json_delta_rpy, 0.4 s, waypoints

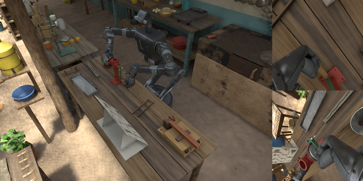R 455 -82 232, 23 94 -24, 47 -32 -82, 0, tips 21 44 80, 17 46 124, 6 44 75, -10 40 66, -22 39 60. L 470 168 66, 18 -78 -60, -20 -63 75, 0, tips 21 -44 81, 17 -50 125, 6 -44 75, -10 -40 67, -22 -39 60. Base. Camera 1101 1326 1171, -40 -62 -67, -81 58 -5

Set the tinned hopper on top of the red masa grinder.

{"right": {"position": {"x": 0.4, "y": -11.5, "z": -0.3}, "thumb": {"thumb_x": 0.0, "thumb_y": 0.2, "thumb_z": 0.1}, "index": {"index_x": -0.1, "index_y": 1.2, "index_z": 0.3}, "middle": {"middle_x": 0.0, "middle_y": 0.0, "middle_z": -0.1}, "ring": {"ring_x": 0.0, "ring_y": 0.0, "ring_z": -0.1}, "little": {"little_x": -0.5, "little_y": 0.1, "little_z": 0.8}}, "left": {"position": {"x": 0.1, "y": 0.0, "z": 0.1}, "rotation": {"roll": -0.4, "pitch": -0.1, "yaw": -0.1}, "thumb": {"thumb_x": 0.0, "thumb_y": -0.1, "thumb_z": 0.1}, "index": {"index_x": 0.0, "index_y": 3.6, "index_z": -1.4}, "middle": {"middle_x": 0.0, "middle_y": 0.0, "middle_z": -0.1}, "ring": {"ring_x": 0.0, "ring_y": 0.0, "ring_z": -0.1}, "little": {"little_x": -0.1, "little_y": 0.8, "little_z": -0.4}}, "base": {"forward": 0.1, "left": 0.4, "turn_left": 0.0}}
